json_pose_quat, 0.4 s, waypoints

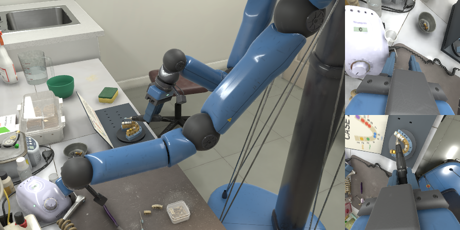R 470 58 115, 37 6 -92, -46 -85 -25, 26. L 666 325 44, 37 -58 -73, -68 -70 22, 40. Base. Camera 316 995 716, 7 -84 -53, -100 -8 -1
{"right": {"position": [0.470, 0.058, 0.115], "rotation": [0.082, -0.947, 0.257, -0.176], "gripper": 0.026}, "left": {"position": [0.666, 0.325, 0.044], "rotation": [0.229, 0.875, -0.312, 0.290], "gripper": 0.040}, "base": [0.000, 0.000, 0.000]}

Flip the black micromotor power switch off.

{"right": {"gripper": 0.014}, "left": {"position": [0.660, 0.326, 0.041], "rotation": [0.229, 0.876, -0.311, 0.289]}}
